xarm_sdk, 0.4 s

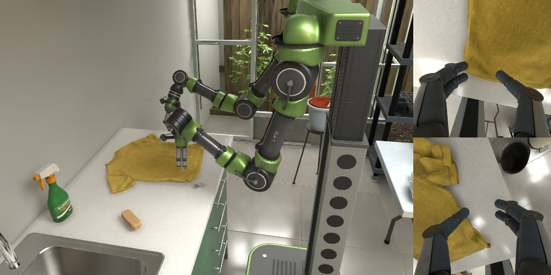R 639 -231 216, 4 0 -100, -39 -92 -2, 46, tips 0 -32 146, 12 30 147, -12 31 147. L 497 77 225, 4 0 -100, 20 -98 1, 50, tips 0 34 145, 12 -33 147, -12 -33 147. Base. Camera 104 1168 994, 22 -84 -50, -97 -23 -5
right.set_servo_cartesian([639.3, -231.1, 215.9, -178.9, -2.2, -23.2])
right.set_gripper_position(308)
right.move_thumb(0.0, -32.1, 145.9)
right.move_index(11.5, 30.4, 146.6)
right.move_middle(-11.5, 31.1, 147.0)
left.set_servo_cartesian([497.5, 76.6, 224.7, 179.6, -2.4, 11.8])
left.set_gripper_position(334)
left.move_thumb(0.0, 33.6, 145.4)
left.move_index(11.5, -33.0, 146.8)
left.move_middle(-11.5, -33.0, 146.7)
base.move(0.0, 0.0, 0.0)

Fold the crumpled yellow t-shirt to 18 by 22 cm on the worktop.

right.set_servo_cartesian([683.5, -229.2, 213.9, -179.0, -1.8, -24.2])
right.set_gripper_position(303)
right.move_thumb(0.0, -32.0, 146.0)
right.move_index(11.5, 29.9, 146.5)
right.move_middle(-11.5, 30.9, 147.1)
left.set_servo_cartesian([498.3, -2.4, 224.7, 179.4, -1.2, 13.6])
left.set_gripper_position(289)
left.move_thumb(0.0, 30.6, 145.4)
left.move_index(11.5, -29.5, 146.8)
left.move_middle(-11.5, -29.5, 146.7)
